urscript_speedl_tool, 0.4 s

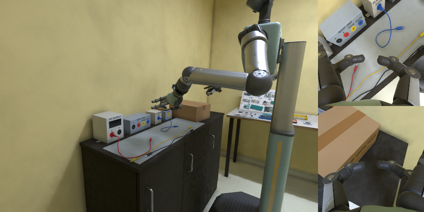R 451 208 1619, -76 61 24, 14 -21 97, 21, tips 0 -20 129, 23 102 129, 0 18 131, -23 103 129. L 58 226 1029, -31 71 63, 95 24 20, 24, tips 0 22 129, 23 -100 132, 0 -20 131, -23 -100 132. Base. Camera 1270, 0 20 98, 100 -1 0

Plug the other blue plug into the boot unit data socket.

speedl(in_tool([0.000, 0.000, 0.000, 0.00, 0.00, 0.00]), a=5) # right
rq_move(211) # right
set_thumb([0.000, 0.000, 0.000]) # right
set_index([0.000, 0.000, 0.000]) # right
set_middle([0.000, 0.000, 0.000]) # right
set_ring([0.000, 0.000, 0.000]) # right
speedl(in_tool([0.032, 0.033, 0.056, -0.46, 0.00, 0.53]), a=5) # left
rq_move(206) # left
set_thumb([0.000, 0.000, 0.000]) # left
set_index([0.000, 0.000, 0.000]) # left
set_middle([0.000, 0.000, 0.000]) # left
set_ring([0.000, 0.000, 0.000]) # left
set_base([0.000, 0.000, 0.000])
